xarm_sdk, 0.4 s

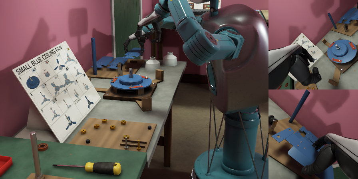R 550 -312 94, 10 -2 -99, 96 -25 10, 72, tips 15 4 125, 21 90 125, 4 90 125. L 465 230 273, 0 0 -100, -97 25 0, 11, tips 18 -28 106, 17 -66 108, 6 -43 74. Base. Camera 450 1633 616, 5 -93 -36, -100 -5 -2
right.set_servo_cartesian([550.0, -312.3, 93.5, 174.2, -0.2, 75.7])
right.set_gripper_position(633)
right.move_thumb(15.0, 3.6, 124.6)
right.move_index(21.3, 89.9, 125.2)
right.move_middle(4.2, 90.3, 124.8)
left.set_servo_cartesian([465.4, 229.7, 273.0, 180.0, 0.0, -104.7])
left.set_gripper_position(100)
left.move_thumb(17.7, -28.1, 106.2)
left.move_index(17.4, -65.6, 107.8)
left.move_middle(6.4, -43.1, 74.1)
base.move(0.0, 0.0, 0.0)

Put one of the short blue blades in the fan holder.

right.set_servo_cartesian([523.9, -263.0, 154.1, 174.6, 0.0, 67.7])
right.set_gripper_position(501)
right.move_thumb(15.2, 11.6, 125.0)
right.move_index(21.1, 84.3, 126.1)
right.move_middle(4.2, 88.2, 124.8)
left.set_servo_cartesian([465.6, 229.8, 272.7, 180.0, -0.1, -104.7])
left.move_thumb(17.6, -28.4, 106.7)
left.move_index(17.4, -65.1, 107.9)
left.move_middle(6.4, -43.1, 74.3)
base.move(0.0, 0.2, 0.0)
